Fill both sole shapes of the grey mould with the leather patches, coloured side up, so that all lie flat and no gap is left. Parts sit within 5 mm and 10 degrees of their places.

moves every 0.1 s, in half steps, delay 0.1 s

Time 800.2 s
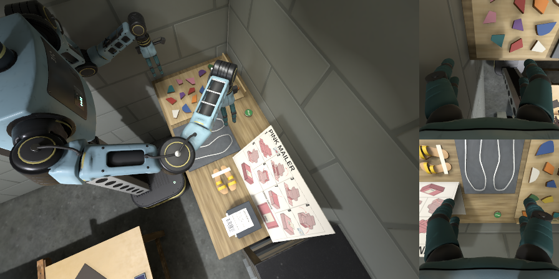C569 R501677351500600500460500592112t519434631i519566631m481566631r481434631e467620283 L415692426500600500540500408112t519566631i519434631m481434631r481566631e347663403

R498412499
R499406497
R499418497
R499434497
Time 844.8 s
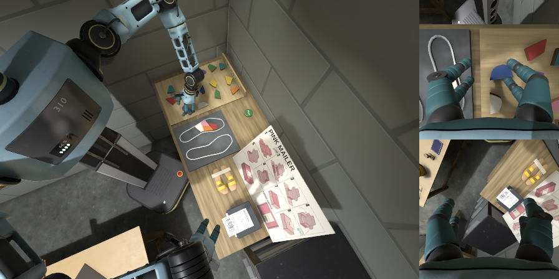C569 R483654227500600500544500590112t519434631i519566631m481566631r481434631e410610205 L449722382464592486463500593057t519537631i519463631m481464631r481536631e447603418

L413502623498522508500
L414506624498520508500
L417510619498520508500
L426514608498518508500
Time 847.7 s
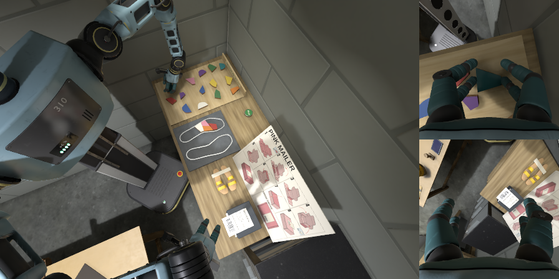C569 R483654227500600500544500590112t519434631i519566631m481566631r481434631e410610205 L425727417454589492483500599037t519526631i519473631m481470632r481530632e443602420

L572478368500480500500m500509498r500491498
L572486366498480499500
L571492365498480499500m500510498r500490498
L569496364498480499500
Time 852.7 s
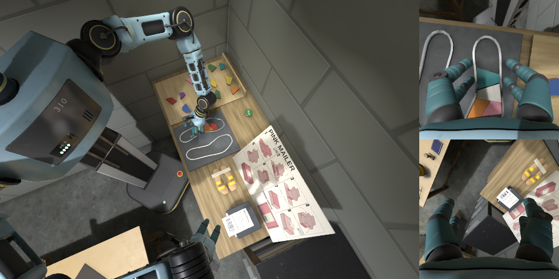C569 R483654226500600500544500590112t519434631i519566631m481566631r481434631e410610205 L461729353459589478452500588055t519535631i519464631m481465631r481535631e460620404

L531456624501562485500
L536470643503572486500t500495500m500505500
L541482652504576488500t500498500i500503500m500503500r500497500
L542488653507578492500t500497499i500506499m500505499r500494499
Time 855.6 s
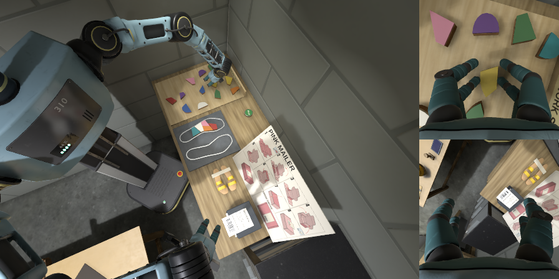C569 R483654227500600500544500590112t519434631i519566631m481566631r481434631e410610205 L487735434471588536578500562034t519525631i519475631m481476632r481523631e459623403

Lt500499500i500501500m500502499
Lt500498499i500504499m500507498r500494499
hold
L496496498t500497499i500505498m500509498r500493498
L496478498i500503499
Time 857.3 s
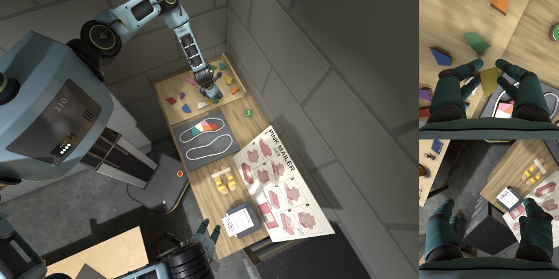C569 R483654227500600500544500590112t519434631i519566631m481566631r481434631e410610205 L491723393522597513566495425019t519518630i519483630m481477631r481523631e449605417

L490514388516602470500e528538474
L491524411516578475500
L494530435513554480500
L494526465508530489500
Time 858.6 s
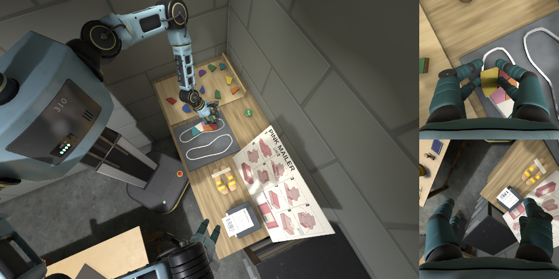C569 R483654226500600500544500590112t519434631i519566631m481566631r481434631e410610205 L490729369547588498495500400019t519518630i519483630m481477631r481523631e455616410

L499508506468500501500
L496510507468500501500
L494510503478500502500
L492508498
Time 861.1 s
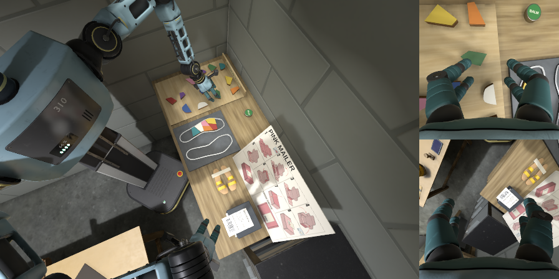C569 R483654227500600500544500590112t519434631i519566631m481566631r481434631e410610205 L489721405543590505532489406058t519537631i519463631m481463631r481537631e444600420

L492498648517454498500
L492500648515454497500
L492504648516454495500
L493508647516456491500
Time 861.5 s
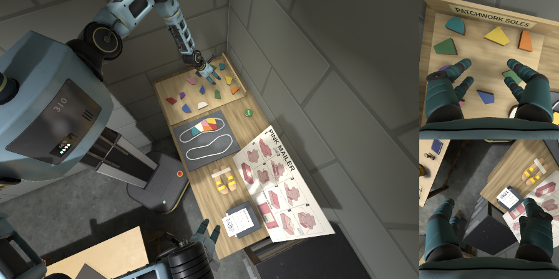C569 R483654227500600500544500590112t519434631i519566631m481566631r481434631e410610205 L489721432540588524557497418059t519537631i519463631m481463631r481537631e443599420

L493512639517458489500
L493516626516462488500
L492522598514470492500
L493528567510480494500
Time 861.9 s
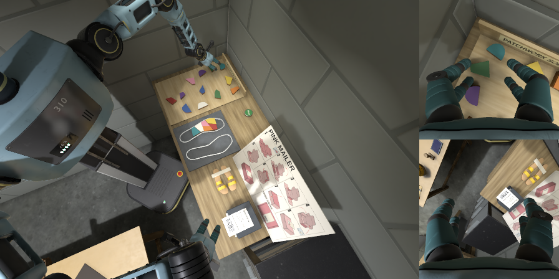C569 R483654227500600500544500590112t519434631i519566631m481566631r481434631e410610205 L488723457537583542576499435059t519537631i519463631m481463631r481537631e445604419

L494526536506488497500
L496518512
L497508501
hold
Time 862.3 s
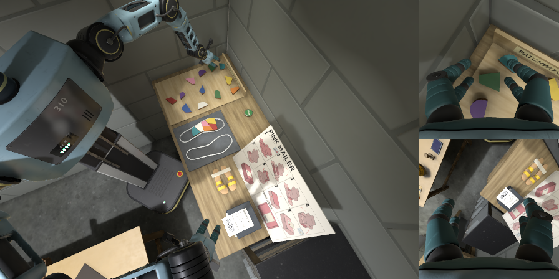C569 R483654227500600500544500590112t519434631i519566631m481566631r481434631e410610205 L488727463535581547580500440059t519537631i519463631m481463631r481537631e448611416

L496500498
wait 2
L497508496
L497518496
L497528496
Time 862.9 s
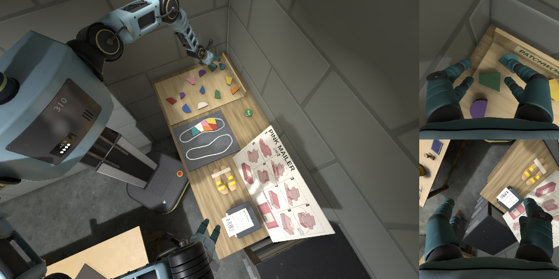C569 R483654227500600500544500590112t519434631i519566631m481566631r481434631e410610205 L488728463535581547580500440059t519537631i519463631m481463631r481537631e448612416

L496530498t500495500i500505500m500505500r500495500
L496526498
L496518498t500495500i500505500r500495500
L496510498t500495500i500505500m500505500r500495500
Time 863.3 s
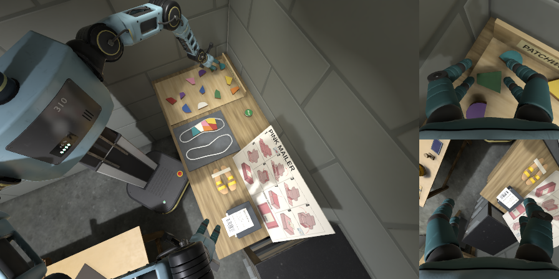C569 R483654227500600500544500590112t519434631i519566631m481566631r481434631e410610205 L488733463535581547580500440053t519534631i519465631m481465631r481535631e449618414

Lt500495500i500505500m500505500r500495500
Li500505500m500505500r500495500
Lt500498499m500505499r500495499
Lt500499499i500503500r500495499
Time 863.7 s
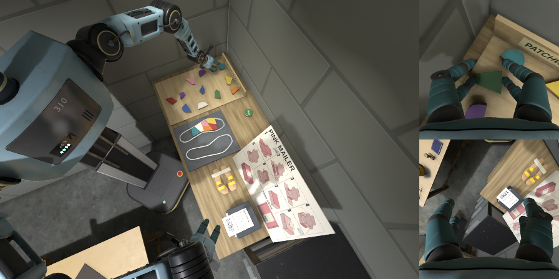C569 R483654226500600500544500590112t519434631i519566631m481566631r481434631e410610205 L488735463535581547580500440042t519529631i519471631m481469632r481531631e449620413

L498494499
L496478498
L494458490496494498500
L482448458478470495500
L469450419461444492500
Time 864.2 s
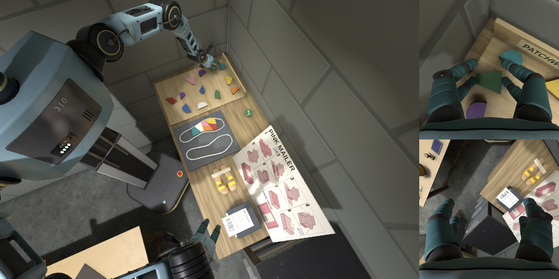C569 R483654227500600500544500590112t519434631i519566631m481566631r481434631e410610205 L487732462535581547581500441039t519528630i519473631m481469631r481531631e449616414

L458462389448422490500
L454474370445410493500
L451484364446402498500
L451490360451400503500
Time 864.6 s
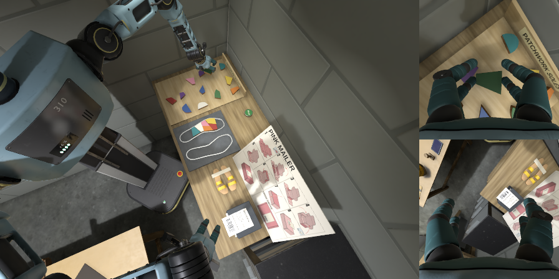C569 R483654226500600500544500590112t519434631i519566631m481566631r481434631e410610205 L481725446522591536597484481039t519528630i519473631m481469631r481531631e445602419

L449494359457400508500
L450496357462400511500
L451496355466398516500
L452496353472398521500
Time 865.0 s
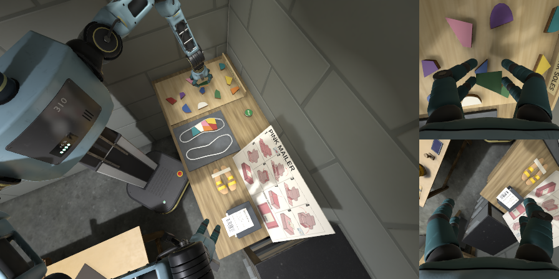C569 R483654227500600500544500590112t519434631i519566631m481566631r481434631e410610205 L472724421503598518589490543039t519528630i519473631m481469631r481531631e443598420

L455496353477398526500
L458498352481400531500
L460498351488400535500
L463500350492402539500
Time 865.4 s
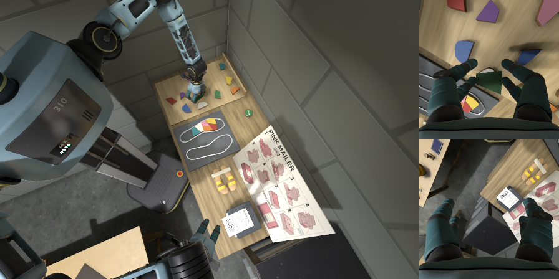C569 R483654227500600500544500590112t519434631i519566631m481566631r481434631e410610205 L464723395484599499547509588039t519528630i519473631m481469631r481531631e446601419

L466500349497404544500
L468502353501406548500e543554462
L472506359505412550500
L477510371507422549500
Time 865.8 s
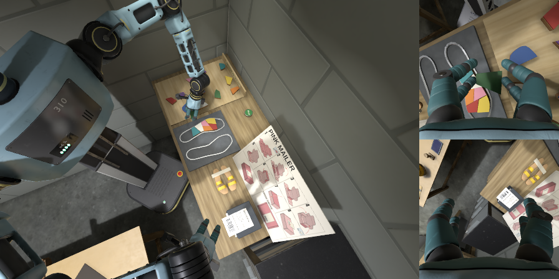C569 R483654227500600500544500590112t519434631i519566631m481566631r481434631e410610205 L458723369465592481487515598039t519528630i519473631m481469631r481531631e452610414

L481518396508438541500
L485526426507456529500
L491524459503476515500
L494518481
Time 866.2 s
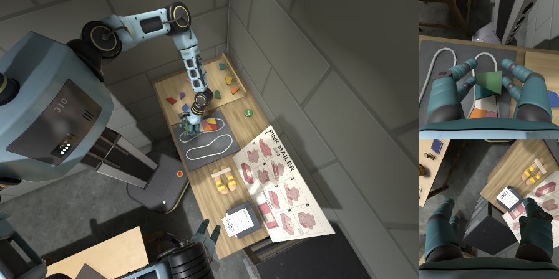C569 R483654226500600500544500590112t519434631i519566631m481566631r481434631e410610205 L455726349453582469447502585039t519528630i519473631m481469631r481531631e458619406

hold
hold
L500500500500500500500
hold
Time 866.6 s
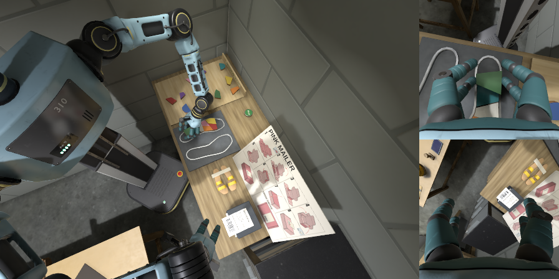C569 R483654227500600500544500590112t519434631i519566631m481566631r481434631e410610205 L454729347452581467443500583039t519528630i519473631m481469631r481531631e459622404

hold
hold
L496502498
L496506498
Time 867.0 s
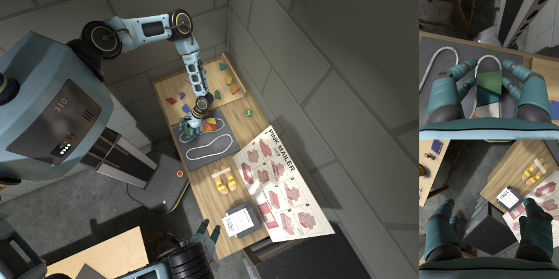C569 R483654227500600500544500590112t519434631i519566631m481566631r481434631e410610205 L454729347451581467443500582039t519528630i519473631m481469631r481531631e459622404

L496512498
L498516499
L500514500
L500510500
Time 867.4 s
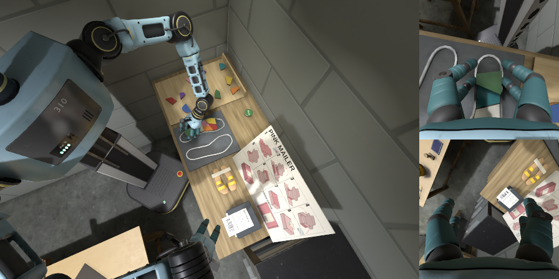C569 R483654227500600500544500590112t519434631i519566631m481566631r481434631e410610205 L454731347451581467444500583039t519528630i519473631m481469631r481531631e459623403

L500508500
L498508499
Lt500502500i500498499m500502499r500498499
Lt500506501i500494500m500498500r500502500
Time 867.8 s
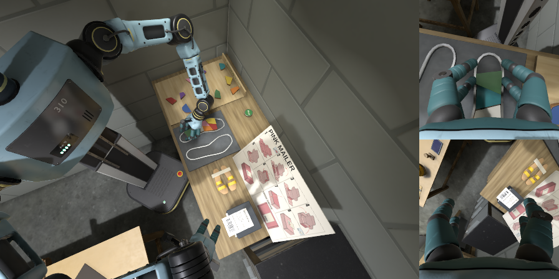C569 R483654227500600500544500590112t519434631i519566631m481566631r481434631e410610205 L455733347451581467444500583039t519528630i519473631m481469631r481531631e459625402

Lt500508501i500491500m500495500r500505500
Lm500495500r500505500
Lt500504500
Li500497500
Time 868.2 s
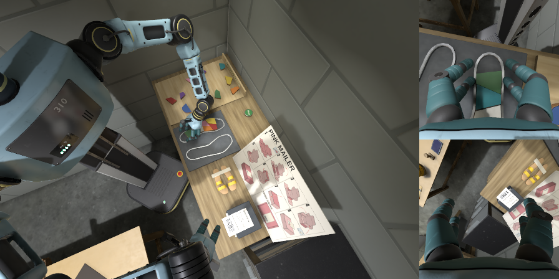C569 R483654227500600500544500590112t519434631i519566631m481566631r481434631e410610205 L455733347451581467444500583054t519535631i519465631m481465631r481535631e459625402

hold
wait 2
L497480501
L498462508499502497500
L501448544499516490500
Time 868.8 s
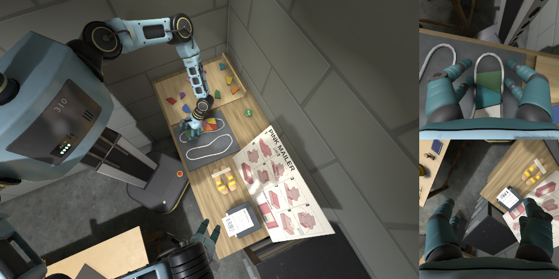C569 R483654226500600500544500590112t519434631i519566631m481566631r481434631e410610205 L455731347452581467443500582057t519537631i519464631m481463631r481536631e459625403

L503448586497534480500t500499500i500502500m500502500r500498500
L507458622497548476500i500501500m500501500r500499500
L508472641496556473500
L509482646498560474500
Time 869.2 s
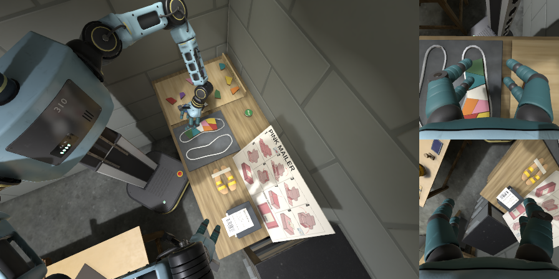C569 R483654227500600500544500590112t519434631i519566631m481566631r481434631e410610205 L456723363456586475462507592056t519536631i519464631m481464631r481535631e455614411

L512488650499562477500
L513492648501564478500
L515496649503564481500
L515498649505564482500
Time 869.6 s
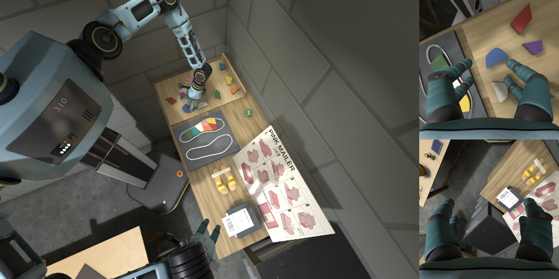C569 R483654227500600500544500590112t519434631i519566631m481566631r481434631e410610205 L459722390462592489501512599055t519536631i519464631m481464631r481535631e449605417

L516500650506564485500
L516500650507564488500
L519502649507566490500
L519506649508566493500
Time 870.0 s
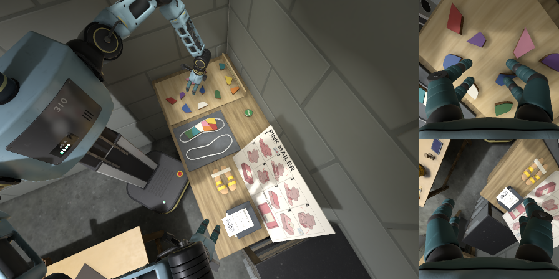C569 R483654227500600500544500590112t519434631i519566631m481566631r481434631e410610205 L462722417470595505539508592055t519536631i519464631m481464631r481535631e445601419

L520508647510566494500
L519512640511562497500
L519514629512556499500
L515522599511546501500
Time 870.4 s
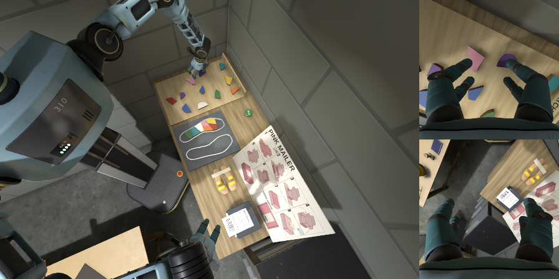C569 R483654227500600500544500590112t519434631i519566631m481566631r481434631e410610205 L466724443477595520572502570055t519536631i519464631m481464631r481535631e446602419

L512526570509532500500
L506524540505518498500
L502518517
hold
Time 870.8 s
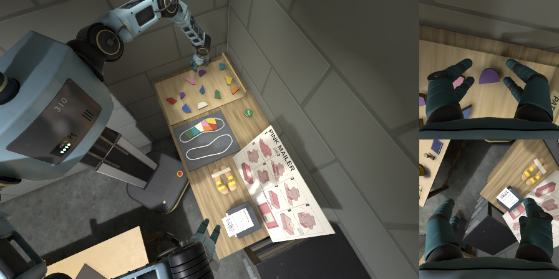C569 R483654227500600500544500590112t519434631i519566631m481566631r481434631e410610205 L469728455481594528583501555055t519536631i519464631m481464631r481535631e448609417

hold
hold
hold
L497508496
L499518497
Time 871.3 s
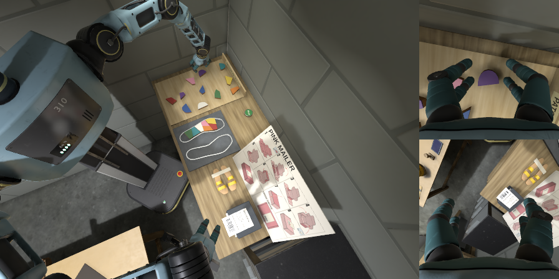C569 R483654227500600500544500590112t519434631i519566631m481566631r481434631e410610205 L469729455481594528583500555055t519536631i519464631m481464631r481535631e448610416

L499528497
L498530499t500495500i500505500m500505500r500495500
L498524499
L498518499t500495500i500505500m500505500r500495500
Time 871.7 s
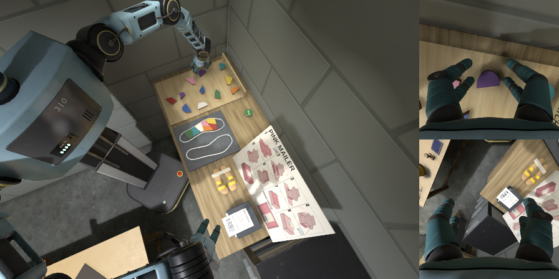C569 R483654227500600500544500590112t519434631i519566631m481566631r481434631e410610205 L469733455481594528583500555054t519535631i519465631m481465631r481535631e449615415

Lt500495500i500505500m500505500r500495500
Lt500495500i500505500m500505500r500495500
Li500505500m500505500r500495500
Lt500498499m500504499r500496499
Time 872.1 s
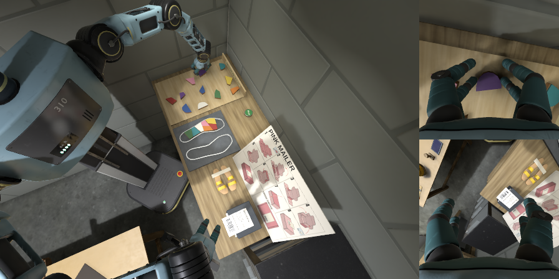C569 R483654227500600500544500590112t519434631i519566631m481566631r481434631e410610205 L469735455481594528583500555041t519528631i519471631m481470631r481529631e449618413

Lt500498499i500503499m500504499r500496499
L496496498t500499499m500504499
L496478498r500496499
L494460490500498500500
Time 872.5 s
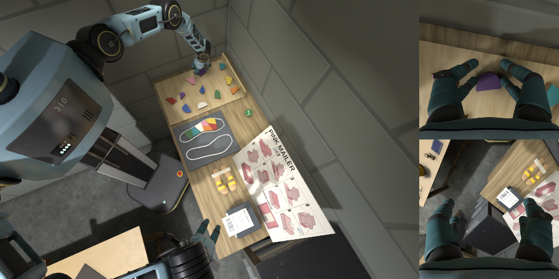C569 R483654227500600500544500590112t519434631i519566631m481566631r481434631e410610205 L469735455481594528583500555034t519525630i519475630m481471631r481528631e449618413

L486448451497482496500
L474448406495462493500
L466456370494448490500
L462468352494440490500
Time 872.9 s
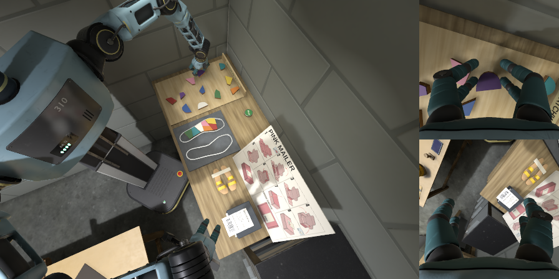C569 R483654227500600500544500590112t519434631i519566631m481566631r481434631e410610205 L466727445481595525575498566034t519526630i519475630m481471631r481528631e447607417

L462478343493436492500
L463486341494436494500
L461490340492436498500
L464492340492436498500
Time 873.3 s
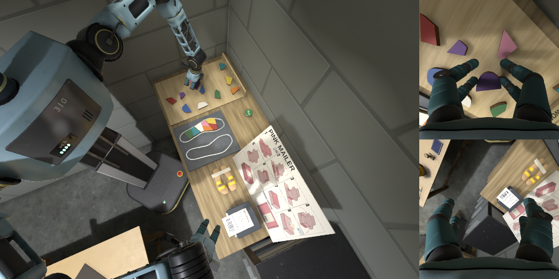C569 R483654226500600500544500590112t519434631i519566631m481566631r481434631e410610205 L460723418479597514545497589034t519526630i519475630m481471631r481528631e444599420

L464494340493434501500
L465496338495434502500
L465500338495434504500
L467502339494436506500
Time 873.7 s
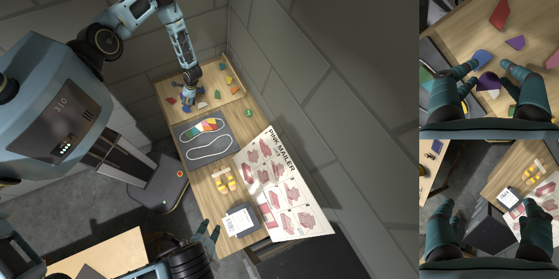C569 R483654227500600500544500590112t519434631i519566631m481566631r481434631e410610205 L454723389476597502507500600034t519526630i519475630m481471631r481528631e446601419

L468504341495436509500
L469506342495436509500
L473510349497440510500e535564460
L475514361497444510500e536564454
